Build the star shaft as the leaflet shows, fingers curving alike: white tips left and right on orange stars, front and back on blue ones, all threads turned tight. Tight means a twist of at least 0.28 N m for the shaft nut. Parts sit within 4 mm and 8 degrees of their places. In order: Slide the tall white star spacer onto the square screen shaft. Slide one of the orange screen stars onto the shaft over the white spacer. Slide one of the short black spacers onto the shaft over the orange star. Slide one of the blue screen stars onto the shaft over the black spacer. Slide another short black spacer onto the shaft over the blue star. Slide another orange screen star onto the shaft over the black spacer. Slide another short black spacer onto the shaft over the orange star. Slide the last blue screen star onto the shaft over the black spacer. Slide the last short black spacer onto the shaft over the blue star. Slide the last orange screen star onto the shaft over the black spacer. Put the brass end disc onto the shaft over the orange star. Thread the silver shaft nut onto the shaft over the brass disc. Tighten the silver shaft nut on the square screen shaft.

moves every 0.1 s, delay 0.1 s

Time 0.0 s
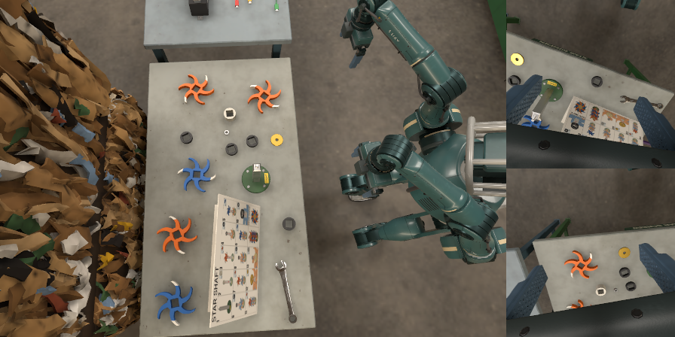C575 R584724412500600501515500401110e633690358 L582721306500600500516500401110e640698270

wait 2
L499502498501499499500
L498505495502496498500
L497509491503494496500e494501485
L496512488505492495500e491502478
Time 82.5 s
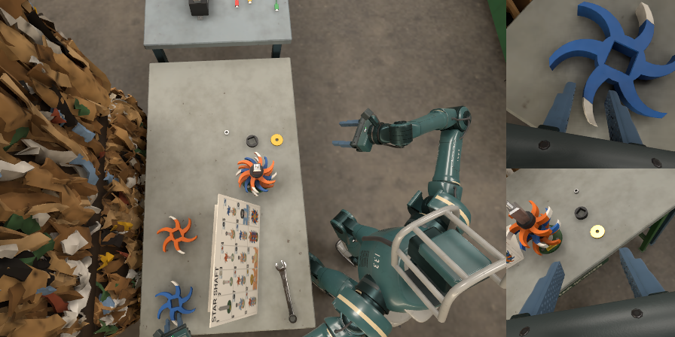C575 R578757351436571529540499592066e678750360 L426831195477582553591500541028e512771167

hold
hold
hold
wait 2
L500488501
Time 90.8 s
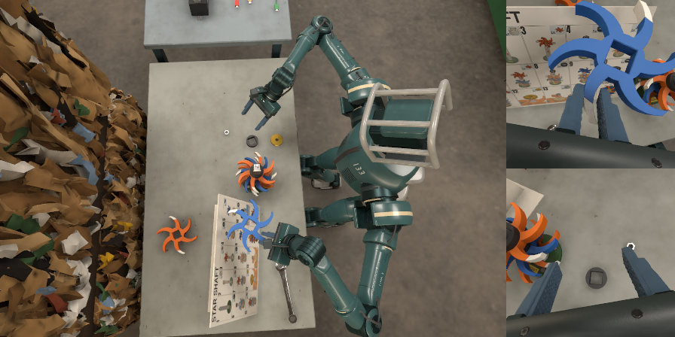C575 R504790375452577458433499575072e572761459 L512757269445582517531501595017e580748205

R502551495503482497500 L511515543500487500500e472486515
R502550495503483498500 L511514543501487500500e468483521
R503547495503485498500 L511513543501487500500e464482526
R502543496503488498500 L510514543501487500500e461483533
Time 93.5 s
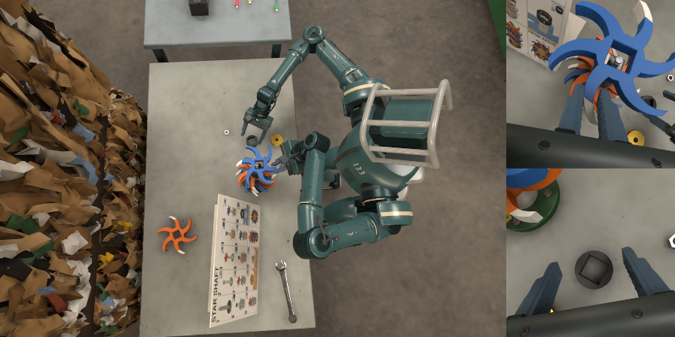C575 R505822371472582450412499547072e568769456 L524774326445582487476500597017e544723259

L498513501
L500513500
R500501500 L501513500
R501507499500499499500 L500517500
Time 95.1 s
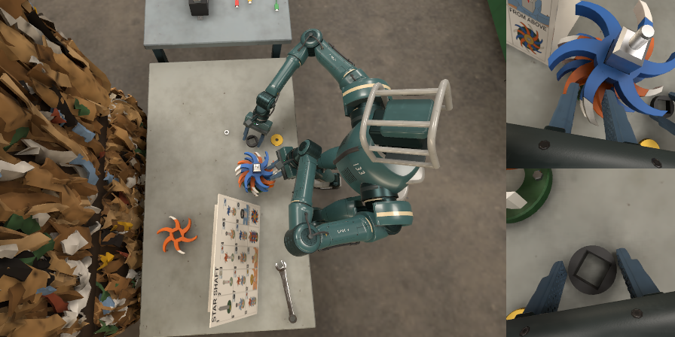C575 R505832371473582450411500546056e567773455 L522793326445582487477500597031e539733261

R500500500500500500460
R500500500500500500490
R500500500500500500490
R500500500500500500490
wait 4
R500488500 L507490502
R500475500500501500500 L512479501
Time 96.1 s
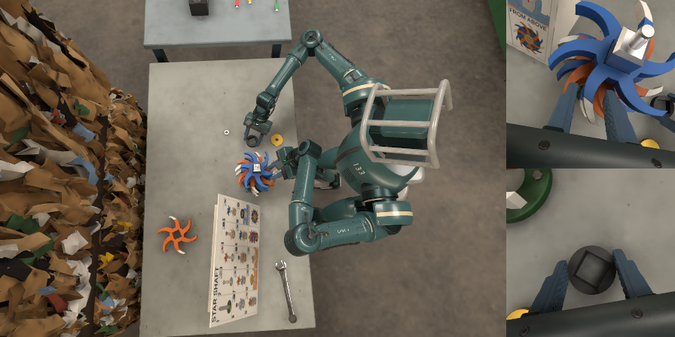C575 R505832371474582450411500546052e567773455 L522793326445582487477500597031e539733261

R500461499500503500500 L511470492
R500453497500504500500 L506467480500500502500
R500450494500505500500 L497467469499501503500e519485465
R500450492500506500500 L489468462498501503500e523489458
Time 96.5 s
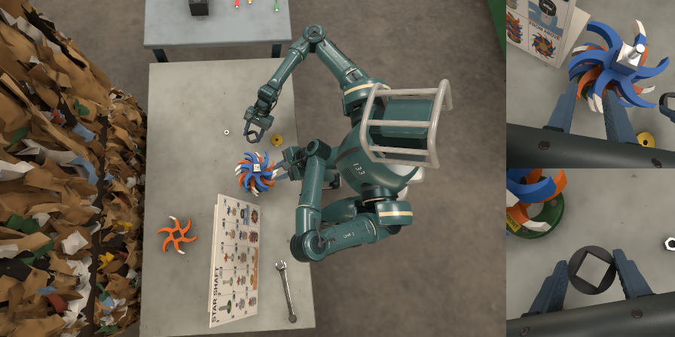C575 R505814370471582451414500551052e568768456 L526780321443581487477499597031e542727257

R501451488500506500500 L484469460499501504500
R501451485500507500500 L483470459499501505500
R501453481500507500500 L482472459498500505500
R501455477500507500500 L481473458498500505500
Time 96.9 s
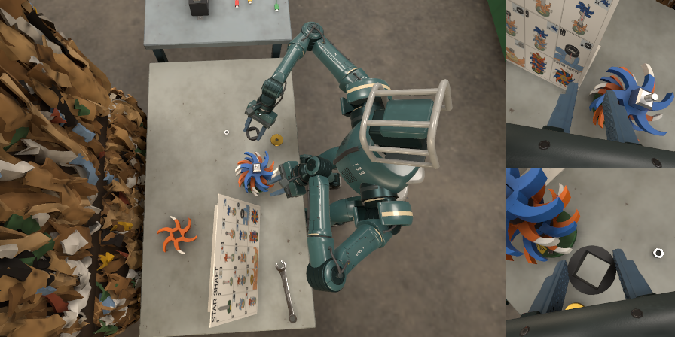C575 R505790364465582455420499560052e561760452 L518765301437577486479500598031e555725234

R501460472500507500500e476477478 L481475458499501504500
R502465466500507500500 L481478457499501504500
R504472459500507500500 L482484458499500504500
R504481456500507500500 L484491462499500504500
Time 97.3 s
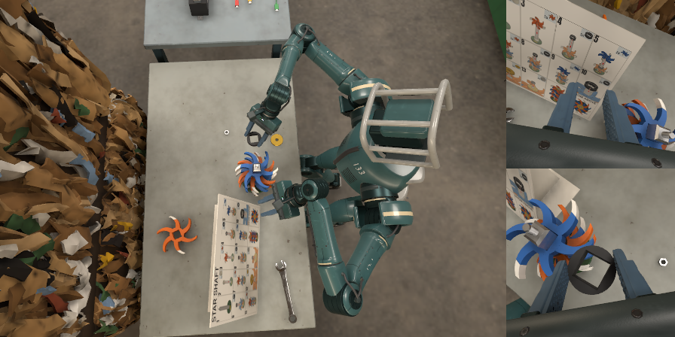C575 R506775349461582459427499569052e549750441 L509756283433573486480500598031e565730219

R503490456500506500500 L488499471
R503498460500505501500 L492504480499500502500
R503502469500503501500 L496504490
R502503479499502500500
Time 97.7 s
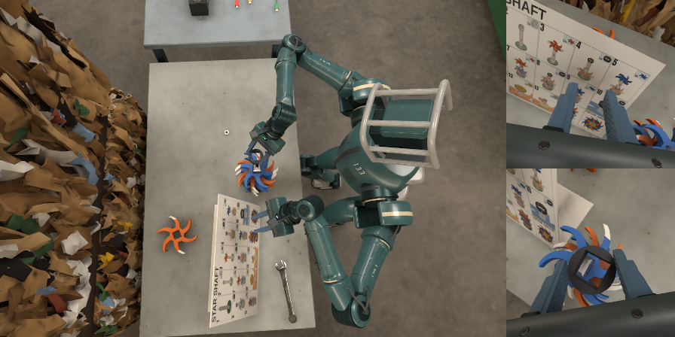C575 R507773332457582462433498574052e540745425 L505756274430570486480500598031e570735214

R501502489 L500500500
hold
hold
hold
R501502499501500500500
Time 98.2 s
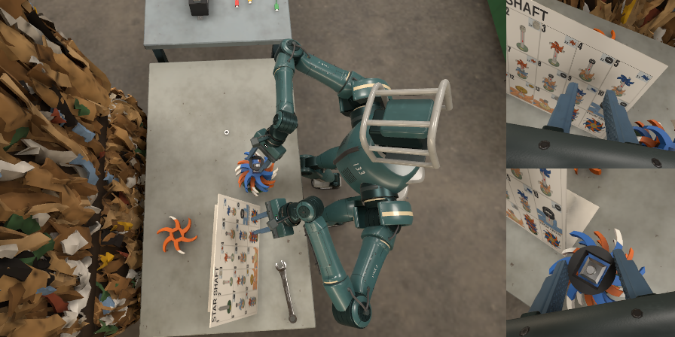C575 R507773329457582462433499574052e538745423 L505756274430570486480500598031e570735214

R501505498
R501508498
R501511498500499499500
R501513499
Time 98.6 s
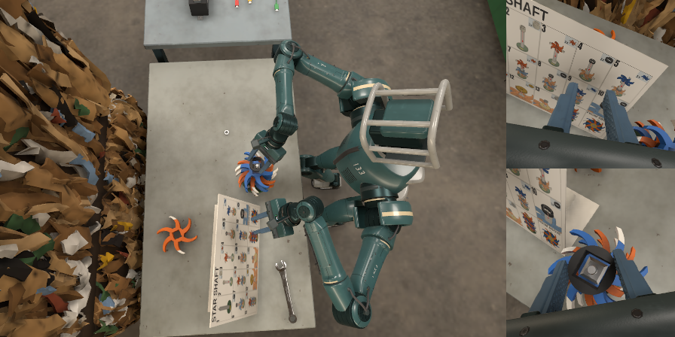C575 R507777328458582462433499574052e538747422 L505756274430570486480500598031e570735214

R500513500
R500513500
R500514500
R500517500
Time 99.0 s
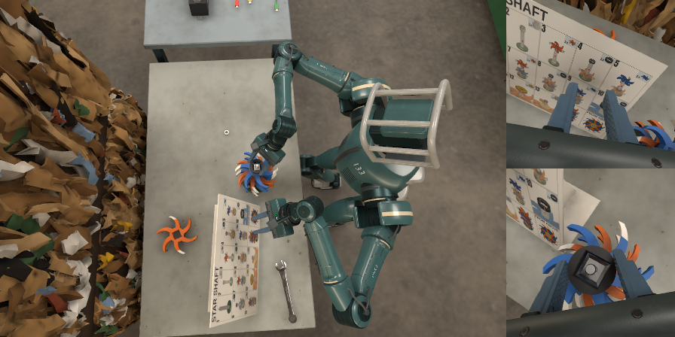C575 R507782328458582462432499574052e538750423 L505756274430570486480500598031e570735214

R500519500e500506501
R500516500 Le502497500
R500510500500500500514
R501505500
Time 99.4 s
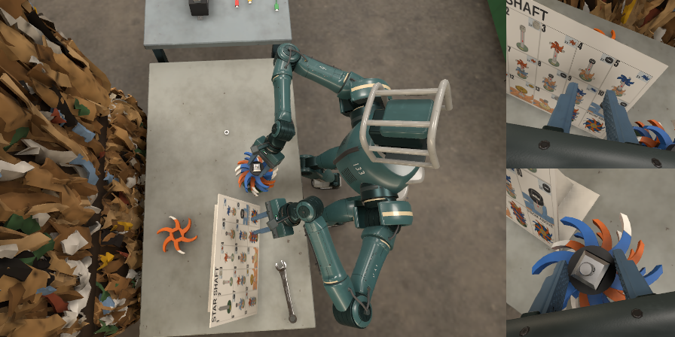C575 R507789328458582462432499574053e538752423 L505756274430570486480500598031e571735214

hold
hold
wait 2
R504490505
R509479511500501501500
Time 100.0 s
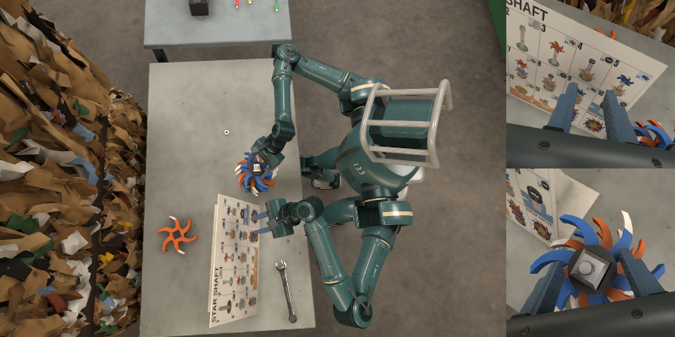C575 R508789328458583462432499574066e538753423 L505756274430570486480500598031e571734214

R513468520500503501500
R512463528499507501500
R506465536499511502500
R499469542499513502500
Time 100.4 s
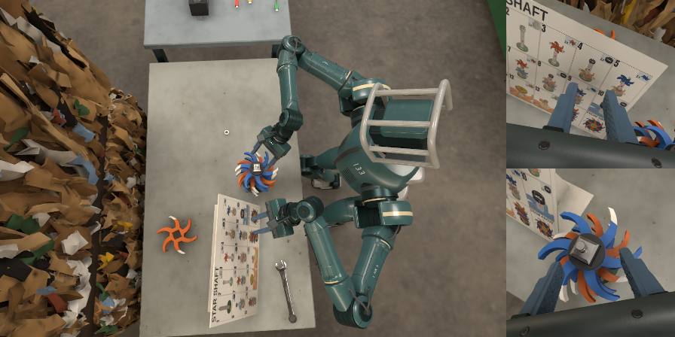C575 R512777336455582464436499577066e542747430 L505756274430570486480500598031e571734214

R494473547498515503500
R491476549498516503500e526493530
R490478550499517503500
R489481550499518504500
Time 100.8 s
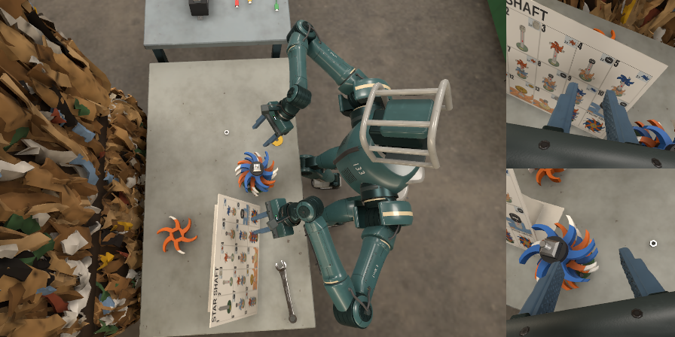C575 R511765356444578473455499589066e552743442 L505756274430570486480500598031e571734214

R488483551499518504500
R488485552499517504500
R488488553499517504500
R488491552500516504500
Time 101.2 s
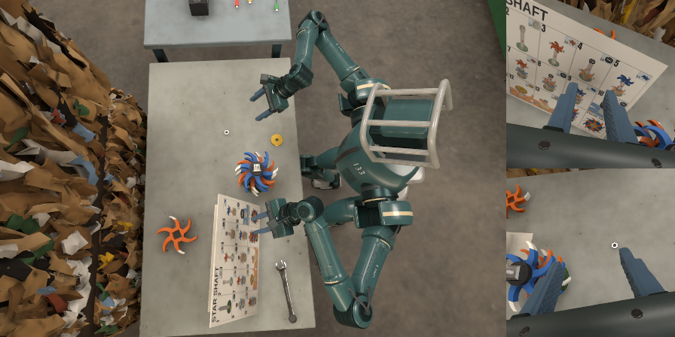C575 R507757378435574487479499598066e563744452 L505756274430570486480500598031e571734214

R489495549500514503500
R491500544500512503500
R494504534500509502500
R496506523501506501500
